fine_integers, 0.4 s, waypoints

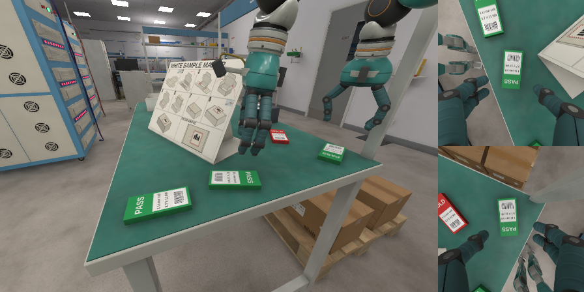R 617 -347 119, 10 -9 -99, -67 -74 -1, 75, tips 0 -47 146, 12 45 146, -12 45 147. L 499 -54 117, 0 14 -99, 100 1 0, 75, tips 0 46 146, 12 -45 147, -12 -45 147. Base. Head 0 26. Camera 199 0 241, 90 0 -43, 0 -100 0
61678,-34686,11861,28838,-11185,1999,7452,0,-4661,14565,1152,4494,14631,-1152,4509,14666,49875,-5371,11676,-21350,-21626,-1486,7454,0,4650,14599,1151,-4531,14669,-1151,-4496,14666,0,0,0,-13,4499

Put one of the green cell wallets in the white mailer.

62343,-34072,1691,28894,-11068,2015,7445,0,-4680,14564,1152,4505,14626,-1152,4480,14650,50416,-4666,1905,-21582,-21375,-1501,7494,0,4622,14598,1151,-4551,14667,-1152,-4528,14666,-9,17,-1,-17,4496
